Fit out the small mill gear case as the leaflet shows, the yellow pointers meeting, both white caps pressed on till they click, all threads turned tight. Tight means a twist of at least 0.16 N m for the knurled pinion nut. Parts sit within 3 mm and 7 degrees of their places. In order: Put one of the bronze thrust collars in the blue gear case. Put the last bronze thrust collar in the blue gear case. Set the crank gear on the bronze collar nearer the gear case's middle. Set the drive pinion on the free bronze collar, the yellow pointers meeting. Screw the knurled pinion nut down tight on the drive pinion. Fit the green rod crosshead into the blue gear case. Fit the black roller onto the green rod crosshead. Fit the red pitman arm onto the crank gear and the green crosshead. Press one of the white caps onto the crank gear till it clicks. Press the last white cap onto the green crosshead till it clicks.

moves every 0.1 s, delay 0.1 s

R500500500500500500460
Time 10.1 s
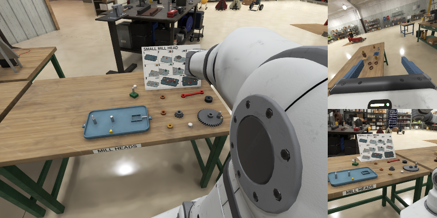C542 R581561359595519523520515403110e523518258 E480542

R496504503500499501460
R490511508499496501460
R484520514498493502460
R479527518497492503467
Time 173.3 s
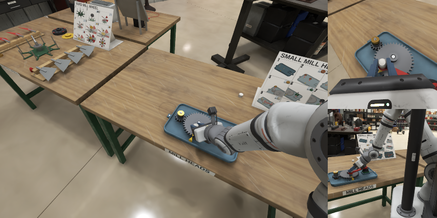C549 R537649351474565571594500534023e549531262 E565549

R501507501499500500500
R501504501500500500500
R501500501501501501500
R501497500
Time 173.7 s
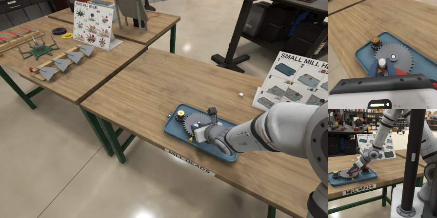C549 R537649351474565572594500534023e549531261 E565549

R501496500
hold
hold
hold
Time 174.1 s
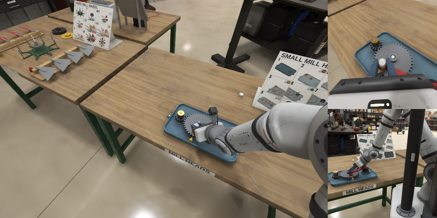C549 R538648351474565572594501533023e549531260 E565549

R500499500
R500501500501500499512
hold
hold
hold
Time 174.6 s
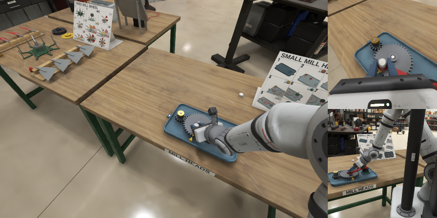C549 R538649351475565572594500533030e549531261 E565549

R501498500
R503488502
R506478506501501501500
R513474514501504501500
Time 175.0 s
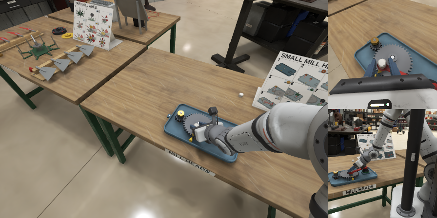C549 R538647351475565572594500533035e549530260 E565549

R521477523501506500500
R530480532500509500500
R537482537500511500513
R540483539500513500500
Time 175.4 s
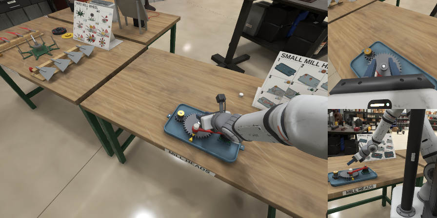C549 R546637360480564575597500526035e551529257 E565549

R541484539500514500500
R539486539500515500500
R537488538499516500500
R532494537499517499500
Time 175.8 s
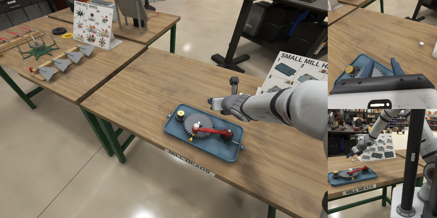C549 R563631375495564577600500507048e554532262 E565549

R529499536499517499500
R526506535499516499500
R527510535500516499500
R529514533501517499500
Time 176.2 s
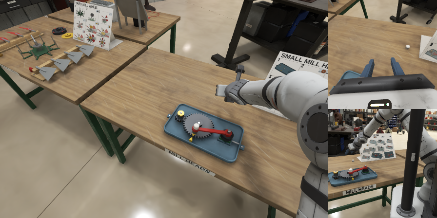C549 R576631390513566574599500484048e556539271 E565549

R532517530503517498500
R536521527503517498500
R539524525503517498500
R540525522504515499500
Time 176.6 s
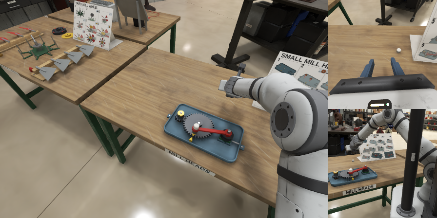C549 R589638402531564571592499461048e558551283 E565549

R540525519504514498500
R537523514503512498500
R532521510503510499500
R525516507503508499500
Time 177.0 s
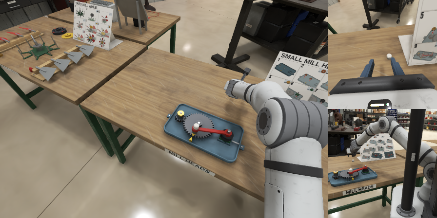C549 R606648409546560566582499443048e562566292 E565549

R520512505502506499500
R511507503
hold
hold
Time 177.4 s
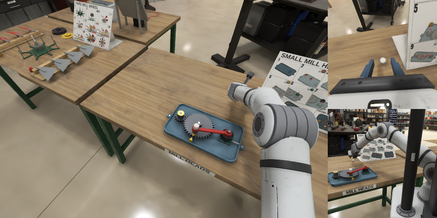C549 R614653411552558563577500436048e565574295 E565549

hold
R502507503
R505513507
R508518510
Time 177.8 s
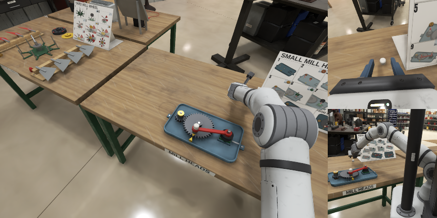C549 R614654412552557563577500436048e565575296 E565549

R508517510
R507515509
R506513508
R504511506
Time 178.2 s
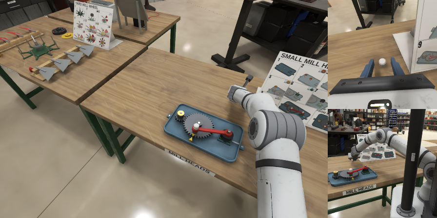C549 R618661416552558563577500436048e567583299 E565549

R503507504
R502503502
R501501500
hold
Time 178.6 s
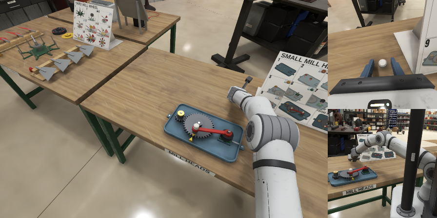C549 R619664418552557563577500436048e568588300 E565549

hold
R500499500500500500464
hold
hold
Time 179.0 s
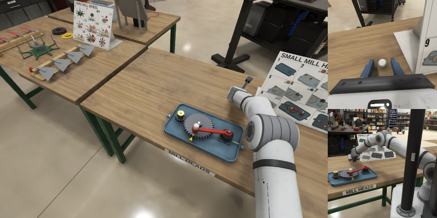C549 R619664418552557563577500436043e568588300 E565549

hold
hold
hold
R499498500
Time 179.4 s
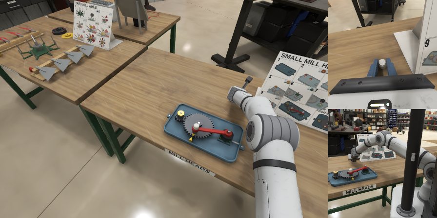C549 R619664418552557563577500436023e568588300 E565549

R497490499
R492481497500501500500
R483476492
R474478487500502500500
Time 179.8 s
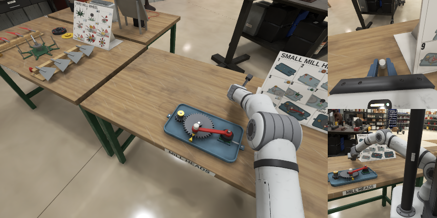C549 R617659417553557563577500436023e567585300 E565549

R466481479499505500500
R461484471499507500500
R460485464500509500500
R462486459500510500500
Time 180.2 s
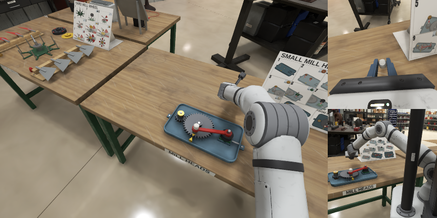C549 R603652408557557559572500431023e559571296 E565549

R465487455500510500500
R467488453500509500500
R469489451500509500500
R471489450499508500500
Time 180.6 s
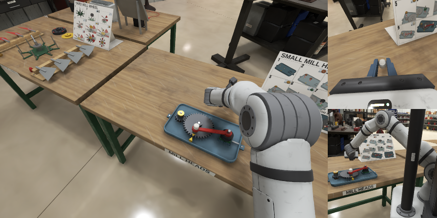C549 R588646390564557552562500422023e549557288 E565549

R472490449499507500500
R474491448499506500500
R475492448500506500500
R477492447500505500500
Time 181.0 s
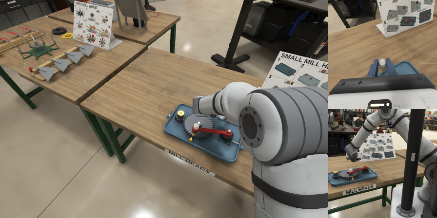C549 R576642369568557545555500417023e541545278 E565549

R480493448499504500500
R483494451499504500500
R486495457
R489496463
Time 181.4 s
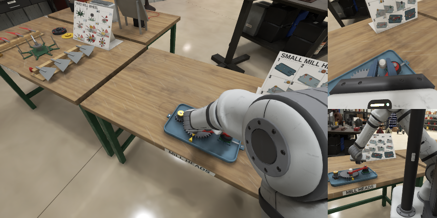C549 R568639349571557542551500414023e536536267 E565549

R493497470
R495498478500502500500
R497499488
hold
